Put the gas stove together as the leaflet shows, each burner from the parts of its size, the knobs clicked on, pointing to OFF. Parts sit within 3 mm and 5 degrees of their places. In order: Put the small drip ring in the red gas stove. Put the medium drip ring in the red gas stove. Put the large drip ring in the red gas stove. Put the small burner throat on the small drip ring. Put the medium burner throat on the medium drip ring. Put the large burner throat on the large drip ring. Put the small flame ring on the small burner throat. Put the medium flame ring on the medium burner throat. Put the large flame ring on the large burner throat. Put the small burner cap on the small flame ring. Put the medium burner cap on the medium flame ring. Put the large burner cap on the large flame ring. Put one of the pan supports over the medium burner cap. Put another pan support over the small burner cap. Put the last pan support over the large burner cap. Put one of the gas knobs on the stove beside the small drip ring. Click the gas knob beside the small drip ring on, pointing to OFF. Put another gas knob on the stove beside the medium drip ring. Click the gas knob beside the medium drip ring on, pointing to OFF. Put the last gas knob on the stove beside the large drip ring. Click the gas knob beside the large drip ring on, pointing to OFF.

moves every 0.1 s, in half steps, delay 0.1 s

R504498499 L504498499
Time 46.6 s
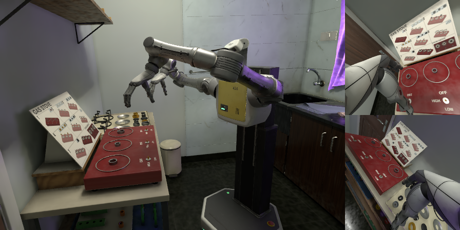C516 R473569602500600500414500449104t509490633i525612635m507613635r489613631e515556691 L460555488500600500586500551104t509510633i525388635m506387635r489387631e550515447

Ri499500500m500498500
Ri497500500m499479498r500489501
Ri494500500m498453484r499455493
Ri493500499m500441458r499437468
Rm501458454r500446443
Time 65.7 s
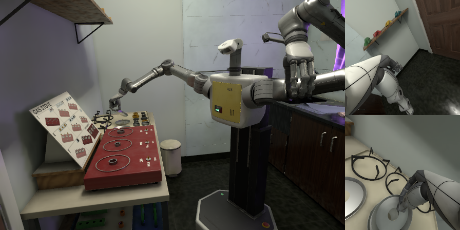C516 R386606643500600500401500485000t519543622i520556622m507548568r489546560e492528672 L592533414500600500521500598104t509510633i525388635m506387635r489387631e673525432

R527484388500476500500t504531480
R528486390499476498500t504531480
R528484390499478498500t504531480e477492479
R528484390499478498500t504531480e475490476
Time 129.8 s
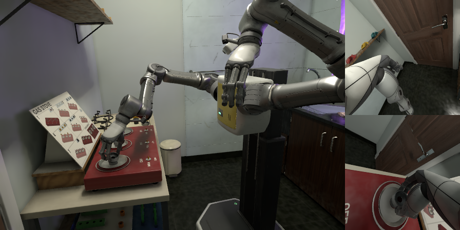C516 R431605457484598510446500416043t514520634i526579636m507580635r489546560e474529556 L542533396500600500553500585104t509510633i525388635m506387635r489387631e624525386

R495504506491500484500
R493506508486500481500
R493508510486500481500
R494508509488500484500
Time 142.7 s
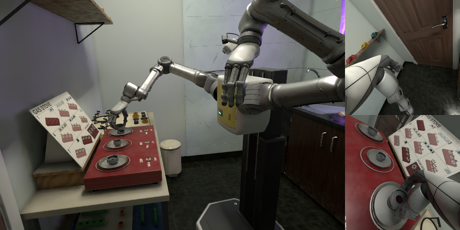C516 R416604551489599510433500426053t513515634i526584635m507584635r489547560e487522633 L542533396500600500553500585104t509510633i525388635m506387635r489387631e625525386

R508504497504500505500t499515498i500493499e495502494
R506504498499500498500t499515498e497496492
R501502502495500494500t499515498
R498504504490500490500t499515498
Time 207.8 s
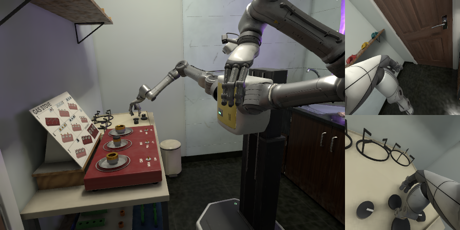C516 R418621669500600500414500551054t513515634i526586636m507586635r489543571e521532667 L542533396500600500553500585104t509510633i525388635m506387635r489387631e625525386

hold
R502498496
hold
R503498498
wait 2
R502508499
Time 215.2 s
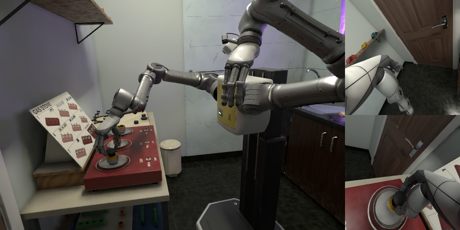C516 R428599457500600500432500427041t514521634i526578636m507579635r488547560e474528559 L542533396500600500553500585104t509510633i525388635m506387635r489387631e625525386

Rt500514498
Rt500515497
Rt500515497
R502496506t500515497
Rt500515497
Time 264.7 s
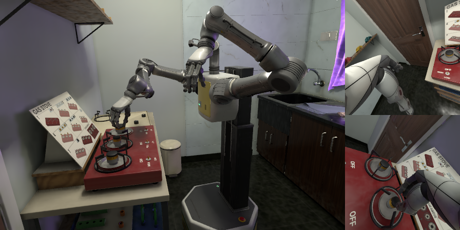C516 R427587511484599504436493424024t515530634i526570635m507571635r489543571e452522620 L520533452499600500553500585104t509510633i525388635m506387635r489387631e602525442

R457502611500526497500e487498584
R457506611499526496500e492498580
R457508611499526496500e495500581
R457510611500526497500e498502578
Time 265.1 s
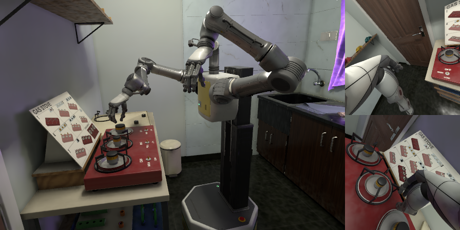C516 R419588533488599506424494436024t515530634i526570635m507571635r489543571e450521638 L520533452500600500553500585104t509510633i525388635m506387635r489387631e602525442

R457510611500528497500e500504574
R457512611500528497500e503508575
R457512611499526498500e507508577
R457510611499526498500e511506572
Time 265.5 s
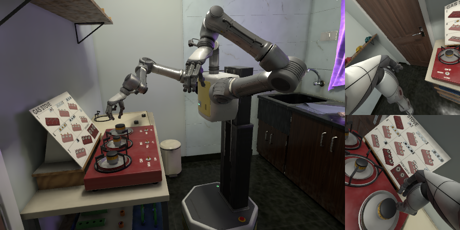C516 R410590556491599507413495452024t515530634i526570635m507571635r489543571e451522654 L520533452500600500553500585104t509510633i525388635m506387635r489387631e602525442

R459510610499526498500e513506568
R459510610499526498500e514508567
R459510610499526498500e515510561
R457510611499526498500e518510561
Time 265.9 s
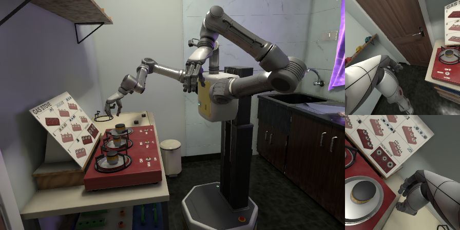C516 R401592578493600507405496468024t515530634i526570635m507571635r489543571e454524669 L520533452500600500553500585104t509510633i525388635m506387635r489387631e602525442

R457510611499526498500e519510556
R457510611499526498500e520510555
R459512610499526498500e520510550
R459510610497528500500e520510547
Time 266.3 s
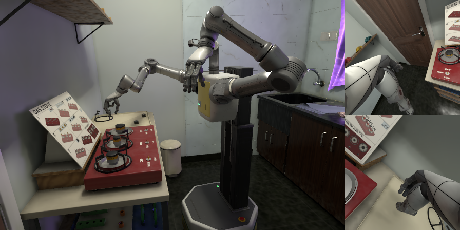C516 R391595603496600507401497489024t515530634i526570635m507571635r489543571e459526681 L520533452500600500553500585104t509510633i525388635m506387635r489387631e602525442

R457510611497528500500e519512543
R457512611499526498500e518512539
R457510611499526498500e518512534
R459510610497526500500e517508530
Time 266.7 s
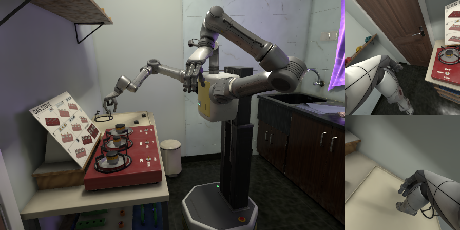C516 R383597623498600505400498506024t515530634i526570635m507571635r489543571e463528690 L520533452500600500553500585104t509510633i525388635m506387635r489387631e602525442

R459510610497526500500
R459508610498526501500
R459510610498526501500
R459512610498526501500
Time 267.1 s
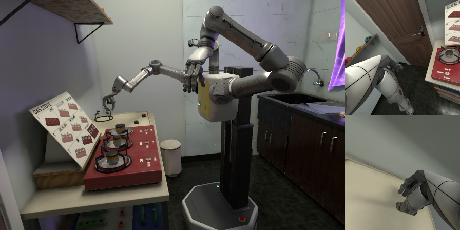C516 R374600645500600503403499524024t515530634i526570635m507571635r489543571e466530696 L520533452500600500553500585104t509510633i525388635m506387635r489387631e602525442

R459510610498526501500e504510509
R461510608498526501500
R459510607498526501500
R459514607498526501500
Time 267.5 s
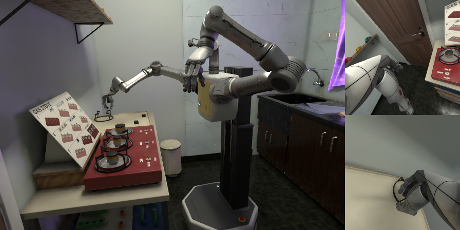C516 R364603670501600501410500544024t515530634i526570635m507571635r489543571e467533698 L520533452500600500553500585104t509510633i525388635m506387635r489387631e602525442

R459514607498524501500
R462514600498518501500e484522485
R466514589500512503500
R472514573501508502500
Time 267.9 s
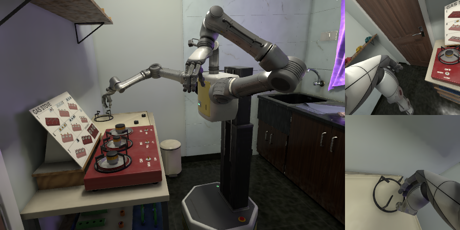C516 R357606688501600499416501555024t515530634i526570635m507571635r489543571e464537696 L520533452500600500553500585104t509510633i525388635m506387635r489387631e602525442

R480516557
R486516538
R492516523
R497508510
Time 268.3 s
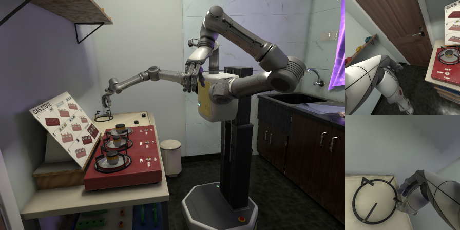C516 R353610700501600500418501557024t515530634i526570635m507571635r489543571e462542694 L520533452500600500553500585104t509510633i525388635m506387635r489387631e602525442

R501504502
hold
hold
hold
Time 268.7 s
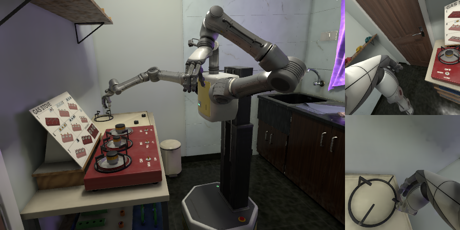C516 R352611700500600500418500557024t515530634i526570635m507571635r489543571e462543694 L520533452500600500553500585104t509510633i525388635m506387635r489387631e602525442

hold
hold
hold
R503498498
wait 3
R503512500
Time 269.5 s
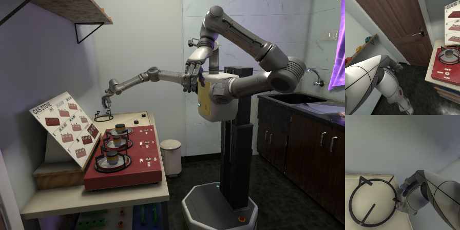C516 R352611699500600500418500557024t515530634i526570635m507571635r489543571e462543694 L520533452500600500553500585104t509510633i525388635m506387635r489387631e602525442

R503526500
R502530499
R502524499
R503514500
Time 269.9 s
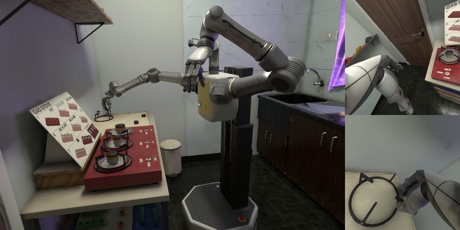C516 R352617699500600500418500557024t515530634i526570635m507571635r489543571e461546693 L520533452500600500553500585104t509510633i525388635m506387635r489387631e602525442

hold
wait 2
Rt500501500i500499500m500498500
Rt501504500i500496500m500495500
hold
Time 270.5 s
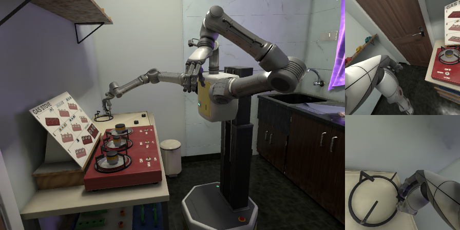C516 R352617699500600500418500557023t515531634i526570635m507570635r489543571e461546693 L520533452500600500553500585104t509510633i525388635m506387635r489387631e602525442

Rt501504500i500496500m500495500
Rt501504500i500496500m500495500
Ri500496500m500495500
Rt501503500i500496500m500495500
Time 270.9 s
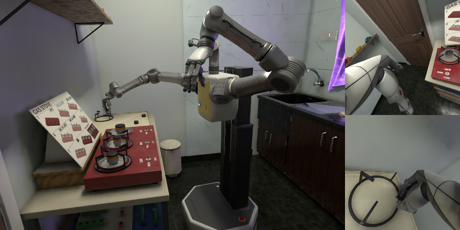C516 R352617699500600500418500557010t516537634i526564635m507563635r489543571e461546693 L520533452500600500553500585104t509510633i525388635m506387635r489387631e602525442

Rt501503500i500495500m500495500
Rt501503500i500495500m500495500
Rt501503501i500495500m499495500
Rt501503500i500495500m499500499
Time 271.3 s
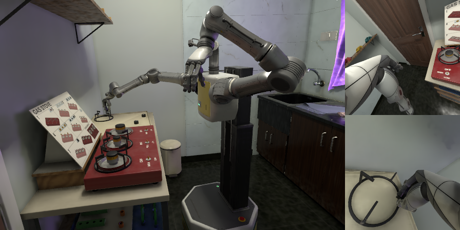C516 R352617699500600500418500557003t517539634i526559636m507558636r489543571e461546693 L520533452500600500553500585104t509510633i525388635m506387635r489387631e602525442

Rt501509497i499496498m499495497
Rt503528487i497487494m499486492r500501497
Rt506543474i494479488m498478486r500500497
Rt507546470i494477487m498477485r500500497
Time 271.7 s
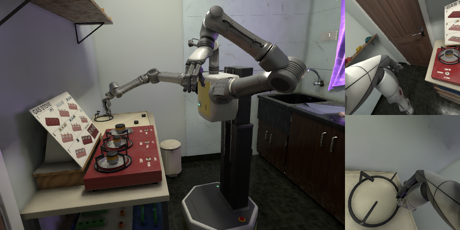C516 R352617699500600500418500557000t517541634i526557635m507557635r489544570e461546693 L520533452500600500553500585104t509510633i525388635m506387635r489387631e602525442

Rt507546471i493476487m497476485r500500497
Rt507545471r500500497
Rt506545471r500500497
Rt506545471r500501497
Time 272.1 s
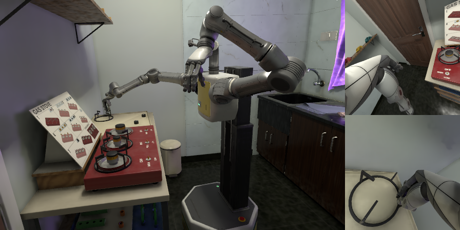C516 R352617699500600500418500557000t517542633i525557635m506556635r489544565e461546694 L520533452500600500553500585104t509510633i525388635m506387635r489387631e602525442

R503494500t506545471r500501497
R502474499t506545471r500501497
R504452495500498500500t506545471r500501497e503474498
R515440469498496501500t506545472e509458506
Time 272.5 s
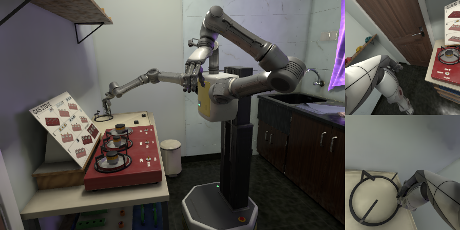C516 R352614699500600500418500557000t517543633i526557635m506556635r489545562e462543694 L520533452500600500553500585104t509510633i525388635m506387635r489387631e602525442

R527438438498492501500t506545472i494474486m498477486r500501499
R536444414500484503500t506545472r500501499
R539452402500474503500t506545472
R540462396497466502500t506545472
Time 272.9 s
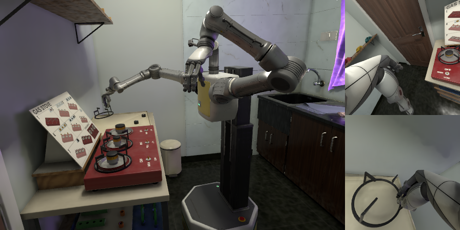C516 R358602684498600500412498547000t517543633i525558635m506556635r489546560e467535698 L520533452500600500553500585104t509510633i525388635m506387635r489387631e603525442

R541464393496462501500t506545472e517476513
R543466394496462501500t505545472e513476508
R542468392495462504500t505545472e511478504
R543468394495462504500t505545472m498478487
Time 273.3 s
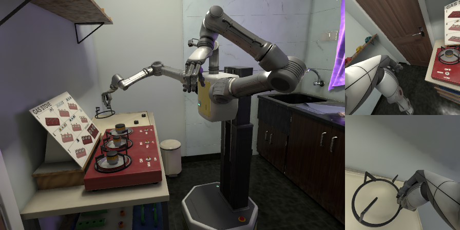C516 R365597665497600499404498526000t517543633i525558635m506556635r489546560e470530701 L520533452500600500553500585104t509510633i525388635m506387635r489387631e602525442

R542468392494462502500t505545472
R542470392496462501500t505545472
R542470392496462501500t505544472e493488488
R542470392496460501500t505544472e493482483
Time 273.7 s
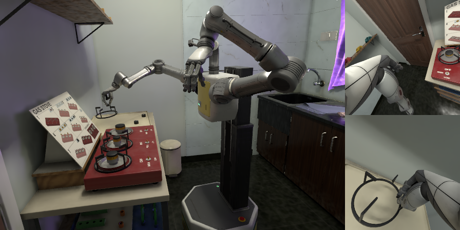C516 R373591643496600496400496500000t517543633i525558635m507556635r489546560e471527700 L520533452500600500553500585104t509510633i525388635m506387635r489387631e602525442

R542468392494460502500t505544472e486486478
R541470393494462502500t505544472e485488476
R541470393493462500500t504544472e483488473
R542470395494462499500t504544472e481486467
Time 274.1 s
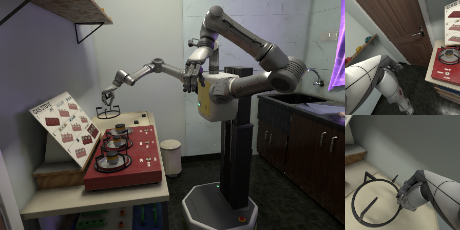C516 R382585618497600492405495470000t517543633i525558635m507556635r489546560e468524696 L520533452500600500553500585104t509510633i525388635m506387635r489387631e602525442

R542468395494462499500t504544472
R542470395494462499500t504544472m498479487
R541472393493462500500t504544472
R542478395494462499500t504544472i494473485e473492450
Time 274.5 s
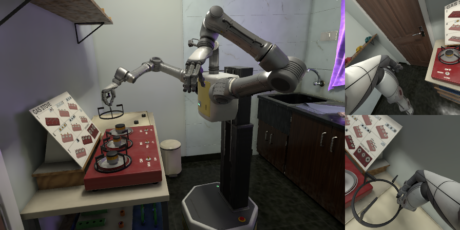C516 R390580599499599490414494449000t517543633i525558635m507556635r489546560e464522688 L520533452500600500553500585104t509510633i525388635m506387635r489387631e602525442

R542484395494464499500t504544472e471492444
R541492393494464499500t504544472e469500441
R540502396494464499500t504544472i494474486e467508438
R537522406494468499500t504544472
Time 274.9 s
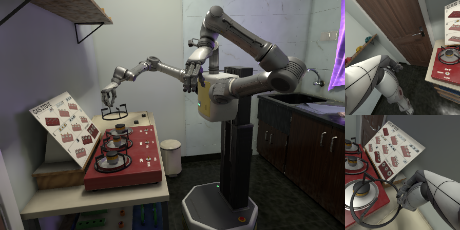C516 R398578576503599487430493429000t517543633i526558635m507556635r489546560e458521677 L520533452500600500553500585104t509510633i525388635m506387635r489387631e602525442

R531536420494474499500t504544472
R522550446497482500500t503544472
R516554468497490500500t503544472i494473485
R511546487t503544472
